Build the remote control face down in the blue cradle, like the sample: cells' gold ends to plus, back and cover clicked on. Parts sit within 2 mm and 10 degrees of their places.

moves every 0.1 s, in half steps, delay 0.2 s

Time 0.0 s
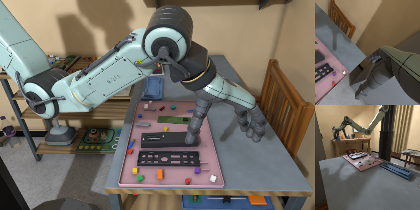C532 R533575346500600500598500521115t519487648i527625649m505626650r484626645e436557367

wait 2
Ri501500500m501500500r500488501
Ri502500500m502500500r500451492
Ri503500500m502500500r502430465
Rm502500500r503440438
Rr504472445
hold
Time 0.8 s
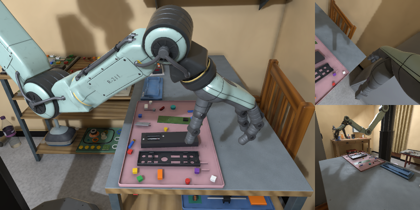C532 R533575346500600500598500521115t519487648i529625649m507626650r483576636e436557367

Rr500500491
Ri500499500r500500497
R496500506500496500500t500504501i500494501m500496500
R490500514500488500500t500507501i500491501m500493500
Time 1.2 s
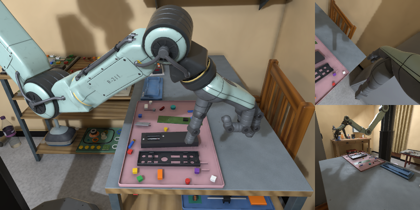C532 R533575346500600500598500521115t519487647i530625649m508626650r487548581e436557367

R480510528500474500500t500510501i500489500m500490500
R471524544500458500500t500510500i500489500m500489500
R463542557500448500500t500510500i500490500m500489500
R456560564500442500500t500510500i500490500m500489500
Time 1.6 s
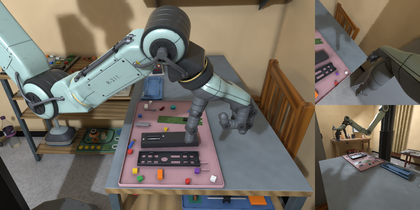C532 R531576349500600500595500531104t520494649i530615650m508619650r487548580e435558367

R455570566503438501500t500511500i500489500m500489500
R456572568503438501500t500511500i501489500m500489500
R456572568501438502500t500511500i501489500m500489500
R453572567501438502500t500510500i500489500m500489500
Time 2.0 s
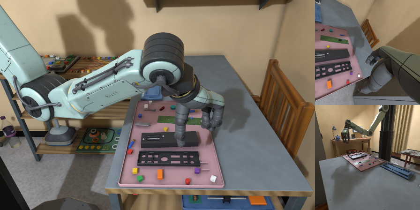C532 R522588363500600499573500568077t520507649i530602650m508605650r487548580e430562370

R455572566502438499500t500510500i500489500m500489500
R456572564502442499500t500509500i500489500m500489500
R465570552501452502500t500509500i500489500m500489500
R475566538501464502500t500510500i500494500m500489500
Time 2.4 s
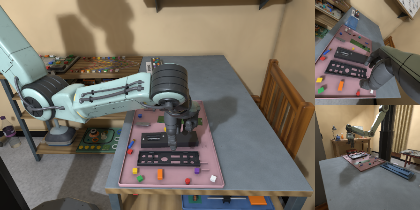C532 R512604377501600500534500594050t520520649i531587650m508591650r487548580e427565375

R484554522500478500500t500510500i500494500m500493500
R492536509t500511500i500495500m500495500
R496518501t500504499i499495499m500497499
R499506498t502519494i498488497m500488496r500500497
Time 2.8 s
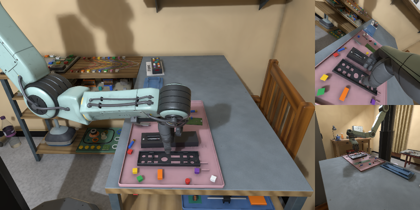C532 R506618386500600500506500600027t520531649i531577650m508578650r487548580e427566379

Rt500501500i500500499m500498500r499500500
Rt500505499i500498500m500498500
Rt501515495i499494498m500494497r500500498
Rt499496501i501503501m500502501r500500501
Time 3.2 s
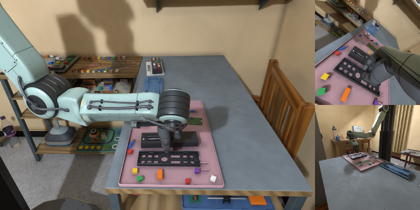C532 R506620386500600500505500600004t521546646i530568648m508569648r487548578e426566379

Rm500504502
Ri501507502r500500502
hold
hold
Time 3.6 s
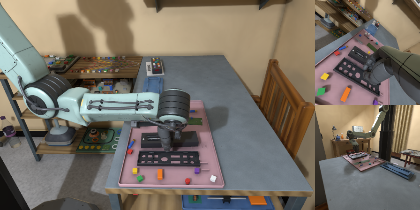C532 R506620386500600500506500600008t520544647i531571649m508571649r486548579e426566379

hold
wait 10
R502506499
R504514499
R505520496501498502500
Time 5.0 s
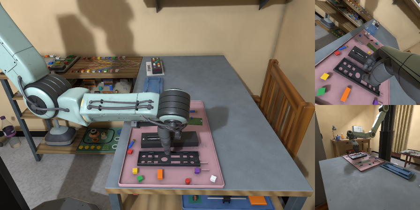C532 R506621386500600500506500600016t519539648i531574650m508573650r486548580e426566379

R505526496
R503526497
R500522500
R500516500
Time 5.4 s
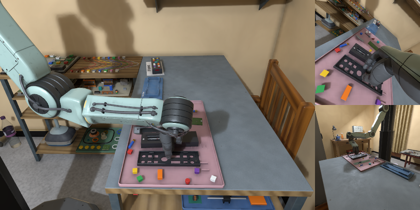C532 R507626386499600500505500600016t519539648i531574650m508573650r486548580e428565378

R500512500
R500508500
R500504500
R499502498
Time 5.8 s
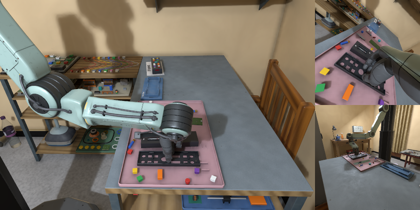C532 R507629386499600500505500600016t519539648i531574650m508573650r486548580e429564378

R499502496m500501500
R500500494
R499500490
R500500487
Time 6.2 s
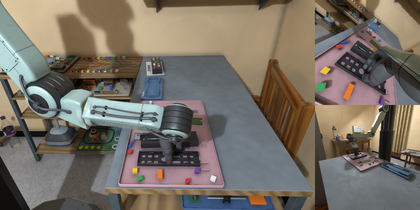C532 R507629385500600500505500600015t519539648i531574650m508573650r486548580e428564378

R501500489
R499500492
hold
R499494498
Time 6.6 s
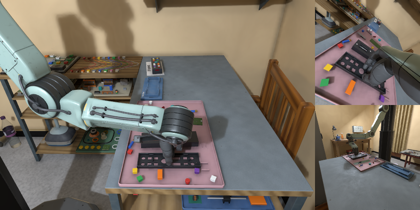C532 R507629383500600500505500600016t519539648i531574650m508574650r486548580e429564377

R500484500t500497501i500502500m500502500
R500476500t500494501i500506500m500506500
R500474500t500491500i500509500m500509500
R498476501t500489500i500511500m500511500
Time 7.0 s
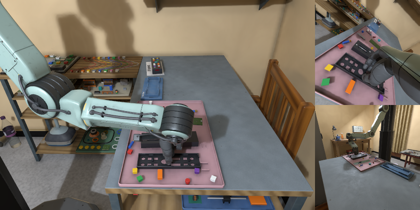C532 R507627382500600500505500600018t519537649i531575650m508575650r486548580e429564377

R499482503t500489500i500511500m500511500
R501488502t500489500i500511500m500511500
Rt500489500i500511500m500511500
Rt500488500i500511500m500511500
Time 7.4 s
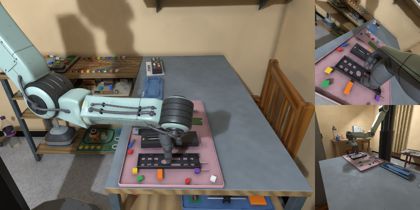C532 R506622383500600500505500600044t519525649i531588650m508588650r486548580e428564377

Rt500489500i500511500m500510500
Ri500507500
hold
hold
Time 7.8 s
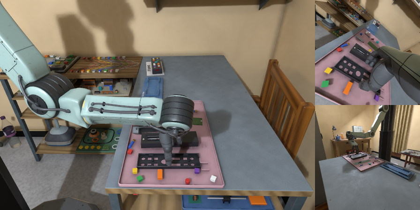C532 R506622382500600500505500600071t519511649i531602650m508602650r486548580e428564377

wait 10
R501504502
R501512502499498498500
R500520500
R498524501
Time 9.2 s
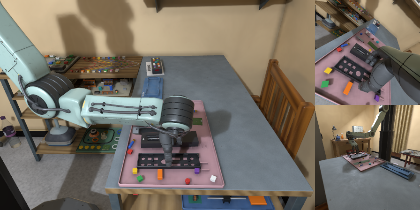C532 R507623383500600500505500600075t519509649i531603650m508603650r486548580e428564377

R500522500
R500520500
R500516500
R500512500
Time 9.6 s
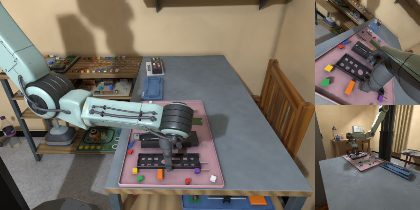C532 R506628383500600500504500600075t519509649i531603650m508603650r486548580e428564377

R500508500
Rt501503500i500499500m500498500
R500502500t501506500i500495500m500495500
hold
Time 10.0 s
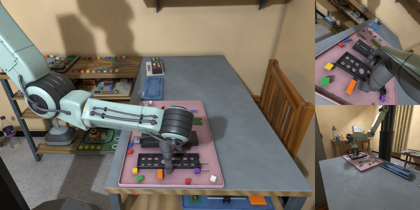C532 R506630383500600500504500600075t519509649i531603650m508603650r486548580e429564377

Rt500504500i500495500m500495500
Rt500504500i500495500m500495500
Ri500495500m500495500
Rt500503500i500495500m500495500
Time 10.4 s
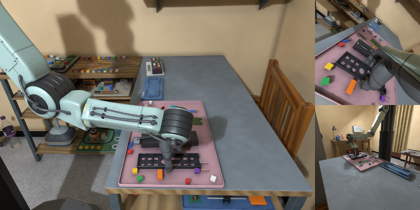C532 R507630383500600500504500600063t520515649i531598650m508598650r486548580e429564377

Rt500499500i500499500m501500500
Rt500507499i500497499m500497499r500500499
Rt500515498i500494499m500494498r500500496
Rt501521497i499491499m499491498
R501492502t501519497r500500496
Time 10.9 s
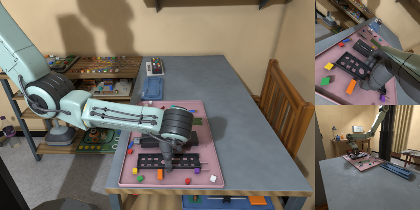C532 R507630383500600500504500600058t520516649i531594650m508594650r486548579e429564377

R501482502t501520497i499489499m500489498r500500497
R499472503r500500497
R499464509501502502500r500501497
R497458533501510502500i499490499r500501497
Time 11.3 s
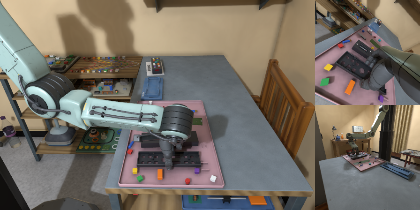C532 R507628383500600500504500600056t520518648i531594650m508594650r486548574e429564377

R493456560502520499500
R490472588502530499500m499490498r500501497
R490490611503536501500
R489500620503538501500
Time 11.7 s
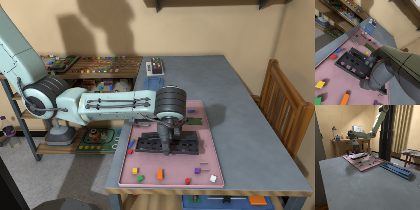C532 R506620390500600500512500599056t520518648i531593650m509594650r486549571e424567381

R487502623504540499500t502520497r500501498
R487502623504540499500
R487500623504540499500
R487500623504540499500
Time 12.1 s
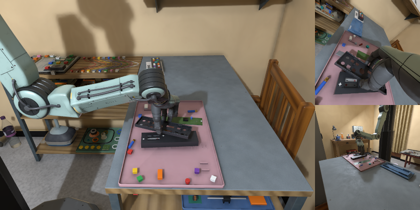C532 R503619419500600502543499590056t520518648i530594650m508594650r486551568e411573390

R487502623503540497500
R488502618503540497500
R488500614503538497500
R488500612503536497500
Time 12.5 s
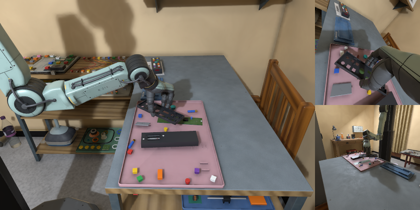C532 R500619445501600503568497573056t520518649i530594650m508594650r486551567e401576397

R488500612503536497500
R490500611503536497500
R490500611501536497500
R488500614501536497500
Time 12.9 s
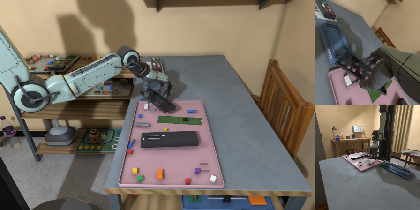C532 R497619470503600504586495551056t520518649i530594650m508594650r486551567e399576403

R487500617503538497500
R488500614504538499500
R489498610502536499500
R490498605501534497500
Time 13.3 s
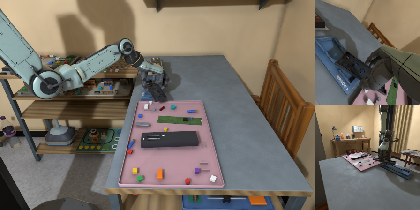C532 R495619495506600503597493525056t520518649i530594650m508594650r486551567e404572417

R490506592501530497500
R492512575502524499500t500520497r500501500
R495514548502514499500
R497514522502506499500
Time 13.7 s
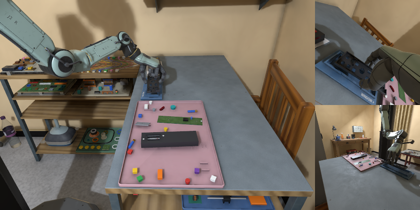C532 R493620517508600502600492500056t520518649i530594650m508594650r486551567e410563437

R499512504
hold
R500498500500500500500
hold
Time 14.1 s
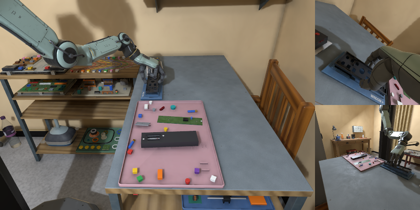C532 R492623521508600502600492495056t519518648i530593650m508594650r486552567e412558445

hold
hold
R501502497
R502504499502502499500
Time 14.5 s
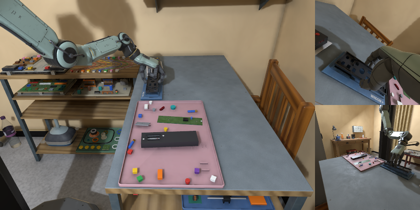C532 R492623522508600502600492495056t519518648i530593650m508594650r486552567e412558445

R500506500
R500506500
R500506500
R500506500
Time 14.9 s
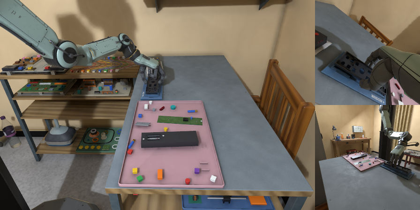C532 R492624521508600503600492494056t519518648i530593650m508594650r486552567e412558445

R499504498
R500502494497500499500
R501502496
R498504501496500501500
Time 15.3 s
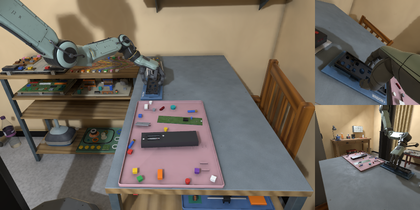C532 R492625521508600503599492494056t519518648i530593650m508594650r486552567e412558445

R496502501496500501500
R496502501
R497504499499500504500
R502504499501500508500
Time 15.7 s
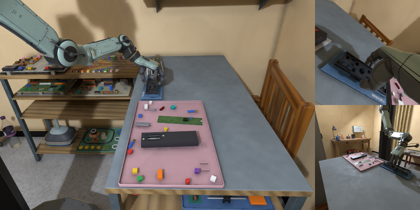C532 R492625521508600500600492495056t519518648i530593650m508594650r486552567e412557446

R503506501501500510500
R504506501501500510500
R503502501500500506500
R500500500
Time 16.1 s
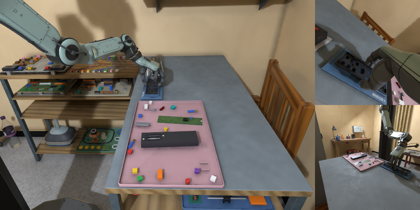C532 R492627521502600500600498495056t519518648i530594650m508594650r486552567e414556447

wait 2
Rt501510499i500495499m500495499
Rt499500500i500499500m500499500
Rt500499500i500501500m500501500
hold
Rt500499500i500501500m500501500
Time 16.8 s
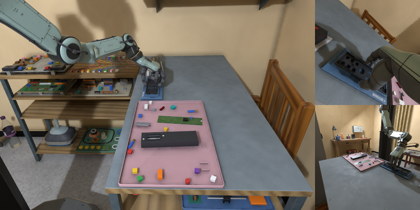C532 R492627521501600500600499495059t519516649i531594650m508595650r486552567e415555447

Ri500501500m500501500
Rt500496500i500505500m500505500r500500501
Rt500494500i500507500m500507500r500498505
Rt500496500i500505500m500505500r500499506
Rr500499506
Rr500499506
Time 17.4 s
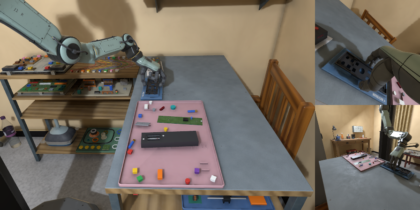C532 R492627521501600500600499495070t519511649i531601650m508601650r486551570e415555447

Rr500499505
Rr500498505
hold
hold
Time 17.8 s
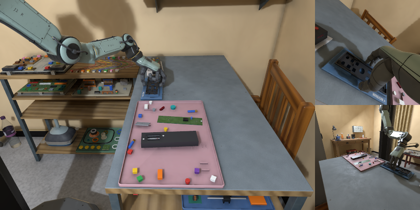C532 R492627521501600500600499495072t519510649i531601650m508602650r486549577e415555447

hold
R500496500
R500492500
R500484500
R500474500
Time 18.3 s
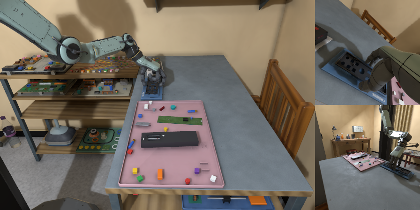C532 R492626521501600500600499495072t519510649i531601650m508602650r486548580e415555447

R500472500
R499478498
R502488499
R502496499
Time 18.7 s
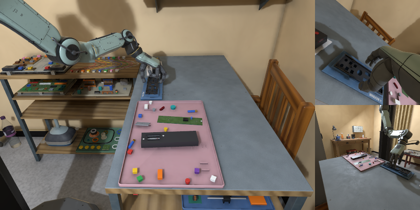C532 R492621521501600500600499495072t519510649i531601650m508602650r486548580e415555446

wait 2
Rt500499500i499501500m500499500
Rt500494501i497507501m499486495
Rt500486501i494516501m498465478
Rt501481500i493520499m499458457
